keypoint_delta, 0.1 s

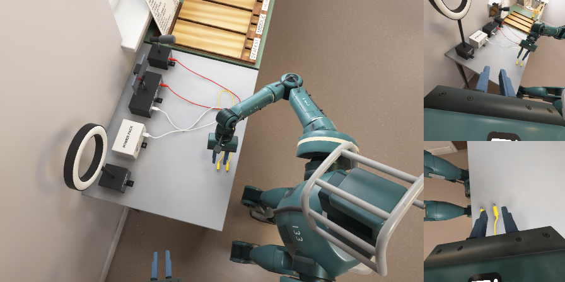R 87 1119 309, -6 87 -49, -99 -1 12, 32. L -95 873 -39, -10 50 86, 99 0 11, 22. Base. Camera 1985, 5 94 33, 100 -5 0

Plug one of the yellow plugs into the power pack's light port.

R500508496488500501514500498 L500500500504500500496500499
